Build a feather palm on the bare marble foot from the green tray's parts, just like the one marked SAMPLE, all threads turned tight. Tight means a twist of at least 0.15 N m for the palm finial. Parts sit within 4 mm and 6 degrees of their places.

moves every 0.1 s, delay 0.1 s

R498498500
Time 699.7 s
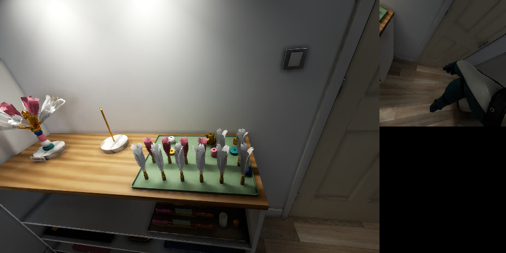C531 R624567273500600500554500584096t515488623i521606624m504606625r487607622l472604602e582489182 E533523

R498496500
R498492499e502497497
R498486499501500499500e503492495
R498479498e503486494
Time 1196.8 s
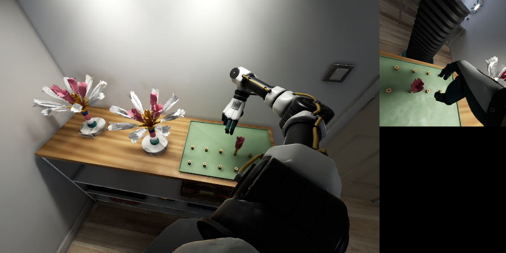C546 R560639378500600498449498414043t515518624i524576625m506576625r490540566l479539559e584570327 E454546

R522509490502489500500
R512504493501494499500
R505500496
R500498497500499500500
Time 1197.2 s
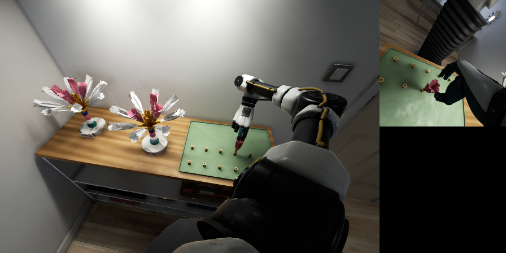C546 R568643375500600500461500408043t515518624i524576625m506576625r490540566l479539559e586566326 E454546

hold
R499498497
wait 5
R498497498
hold
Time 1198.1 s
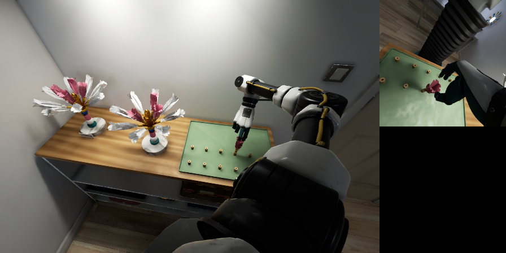C546 R568643375499600500461500408043t515518624i524576625m506576625r490540566l479539559e586566326 E454546

hold
hold
R499503497t500503500i500499500
R499508497t501508499i500497500m500497500r500500499l500500499
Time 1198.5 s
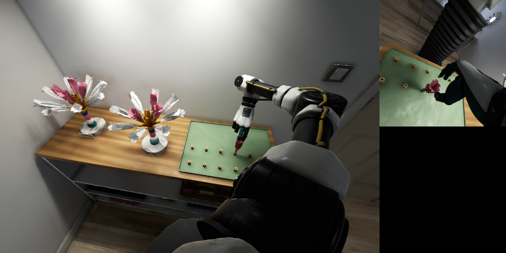C546 R568643375499600500462500408043t515518624i524576625m506576625r490540566l479539559e586568326 E454546

R498515497t500503500i500499500m500499500r499500500l499500500
R498519497500501499500t500507499i500496500m500496500r500500498l500500499
R497520497t499497500i500501500m500501500r500500501l500500501
R497518497
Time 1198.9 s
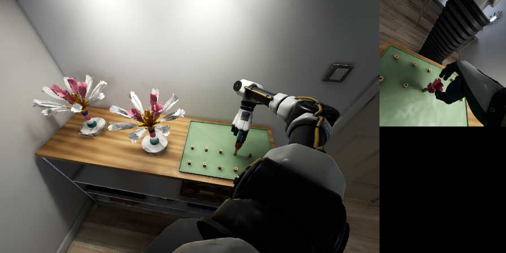C546 R568650375500600500461500408034t515524624i524573625m506573625r490540565l478539559e583578325 E454546

R498512498
R499507498
hold
hold
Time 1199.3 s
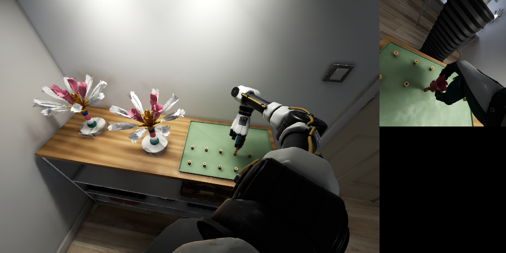C546 R567656374500600500461500408040t515520624i524575625m506575625r490540566l479539560e581583324 E454546

hold
hold
hold
R500498499
hold
